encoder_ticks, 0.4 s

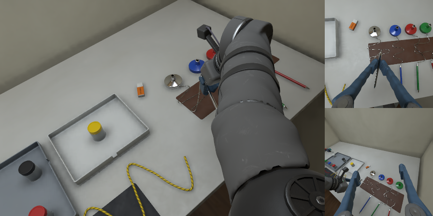R joints 141 -16 107 142 79 104 -161, 431 -447 387, 87 0 -50, 0 -100 0, 124. L joints 89 -8 -103 78 91 -67 -119, 532 -243 111, 30 -33 -89, -76 -65 -1, 6. Camera 461 222 618, 27 -56 -78, -95 -30 -11
3648,1869,3264,3668,2944,3226,213,124,3065,1961,878,2933,3089,1287,697,6

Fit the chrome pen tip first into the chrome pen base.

3647,1868,3264,3669,2944,3226,214,124,3021,2003,889,2985,2748,1431,825,7
